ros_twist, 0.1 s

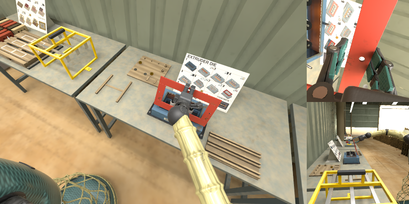R 770 -520 288, 93 -7 -35, 35 -6 93, 50. Base. Camera 252 -478 863, 55 15 -82, 34 -94 5

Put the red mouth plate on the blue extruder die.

twist: {linear: {x: 0.075, y: -0.009, z: -0.034}, angular: {x: 0.05, y: 0.50, z: 0.01}}
gripper: {position: 0.007}
cmd_vel: {linear: {x: 0.000, y: 0.000}, angular: {z: 0.00}}
